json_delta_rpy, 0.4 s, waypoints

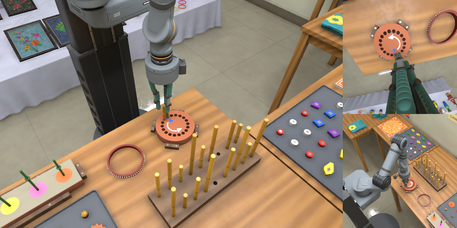R 412 -46 107, 0 0 -100, 42 -91 0, 24. Base. Camera 879 -428 752, -49 44 -75, 67 74 -1

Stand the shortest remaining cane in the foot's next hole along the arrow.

{"arm": {"position": {"x": 3.6, "y": -1.9, "z": 19.0}}}
